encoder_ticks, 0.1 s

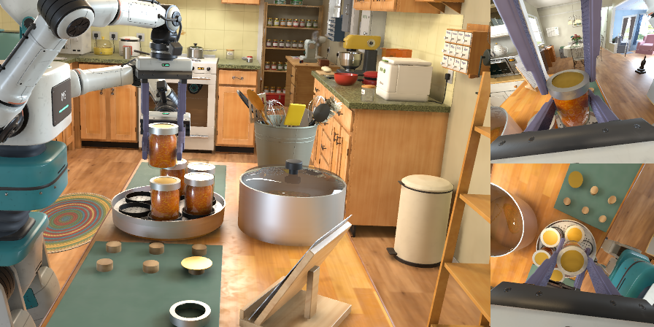R joints 143 20 -119 93 139 -85 135, 406 -84 264, 0 0 -100, -97 -22 0, 73. L joints 99 38 -102 113 -33 19 -57, 406 -105 200, 0 -94 -34, -100 -1 1, 72. Torso joints 387. Camera 496 -1515 561, 8 96 -26, 100 -7 5
3679,2275,698,3108,3630,1079,3581,73,3170,2481,882,3335,1668,2260,1403,72,387

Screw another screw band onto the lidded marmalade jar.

3708,2262,660,3111,3659,1102,3784,63,3173,2481,881,3336,1668,2258,1404,61,387
